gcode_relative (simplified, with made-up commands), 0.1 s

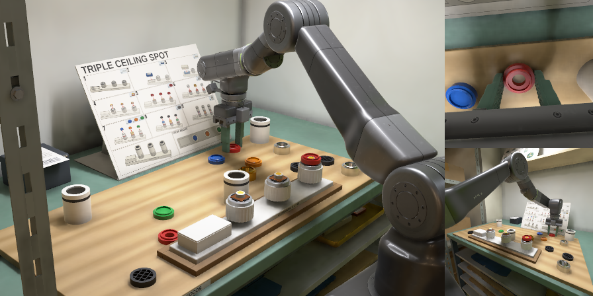R 738 -212 30, 0 0 -100, 9 -100 0, 43. Base. Camera -293 792 574, 68 -64 -36, -68 -73 1

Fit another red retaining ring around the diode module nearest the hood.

G91 G1 X-3.3 Y2.8 Z8.9 A0.0 B0.0 C0.0 S33.4
